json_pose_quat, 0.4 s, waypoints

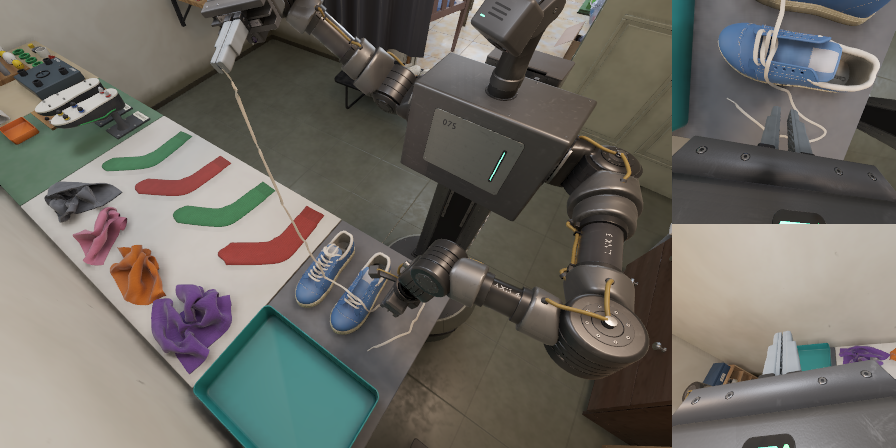R 542 -268 690, 86 40 -32, 34 -91 -24, 1. L 469 34 119, 2 -26 -97, -100 -8 0, 12. Base. Camera 767 147 920, -41 -39 -83, -65 76 -4
{"right": {"position": [0.542, -0.268, 0.690], "rotation": [0.200, -0.808, -0.075, -0.549], "gripper": 0.001}, "left": {"position": [0.469, 0.034, 0.119], "rotation": [0.089, 0.728, -0.673, 0.096], "gripper": 0.012}, "base": [0.000, 0.000, 0.000]}

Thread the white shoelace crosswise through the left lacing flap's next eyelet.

{"right": {"position": [0.523, -0.171, 0.669], "rotation": [0.203, -0.791, -0.294, -0.497], "gripper": 0.000}}
